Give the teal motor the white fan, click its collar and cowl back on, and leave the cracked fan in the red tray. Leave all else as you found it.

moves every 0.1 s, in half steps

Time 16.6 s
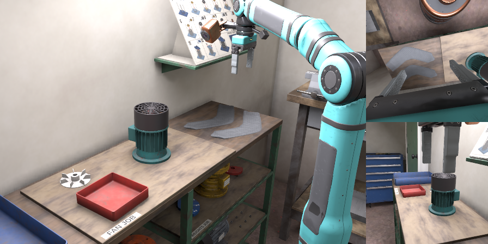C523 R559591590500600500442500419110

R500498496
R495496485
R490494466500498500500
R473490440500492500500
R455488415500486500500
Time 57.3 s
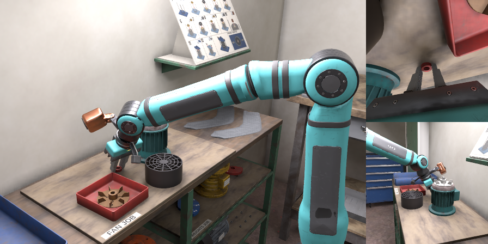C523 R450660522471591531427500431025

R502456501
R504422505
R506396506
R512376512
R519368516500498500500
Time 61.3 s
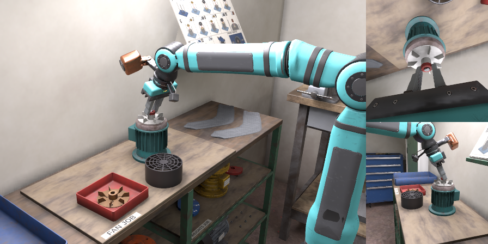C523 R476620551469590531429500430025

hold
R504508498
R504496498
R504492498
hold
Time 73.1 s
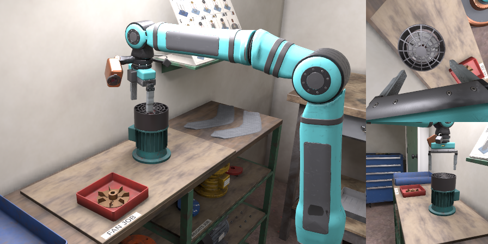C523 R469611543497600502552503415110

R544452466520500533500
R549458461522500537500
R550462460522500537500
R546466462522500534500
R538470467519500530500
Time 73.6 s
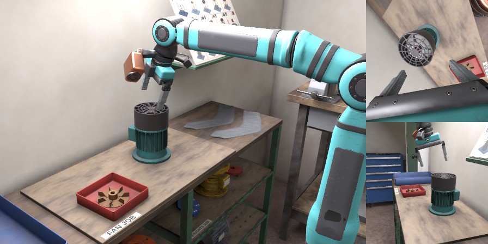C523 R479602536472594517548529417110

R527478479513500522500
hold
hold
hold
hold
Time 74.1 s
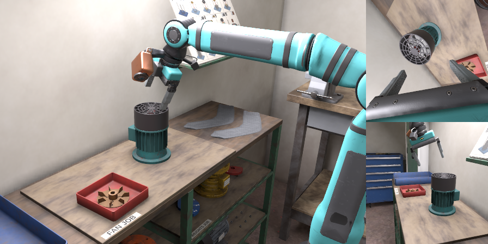C523 R481600534465591521545536418110

hold
hold
hold
hold
hold
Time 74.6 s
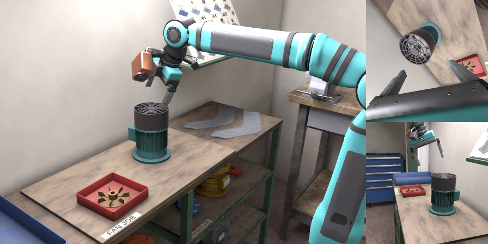C523 R481600534465591521545536418110

done
